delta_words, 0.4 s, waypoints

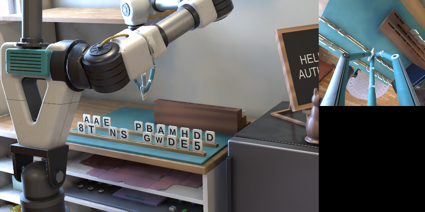R -75 442 1827, 5 100 8, 92 -2 -39, 0, tips 0 -8 199, 4 3 199, -5 3 198. Base. Camera 615, -1 27 96, 100 5 0

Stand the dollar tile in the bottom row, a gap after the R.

R right 91 down 14 away 89 tipnear 8 ccw 52 tipright 2 open 13t500518493i486484491m513487492 B500500500
